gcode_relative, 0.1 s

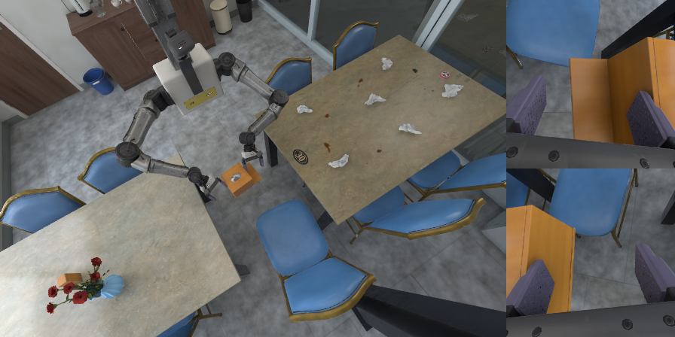R 617 -186 137, 60 36 -71, 29 -93 -22, 91. L 592 58 139, 66 -24 -71, -10 -97 22, 91. Base. Camera 1120 -94 1248, -42 12 -90, 50 85 -13

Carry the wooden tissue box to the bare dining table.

T1 G91 G1 X0.0 Y0.0 Z0.0 A0.0 B0.0 C0.0 S94.0
T2 G91 G1 X0.0 Y0.0 Z0.0 A0.0 B0.0 C0.0 S94.0
M100 (base) -0.5 -30.9 0.0
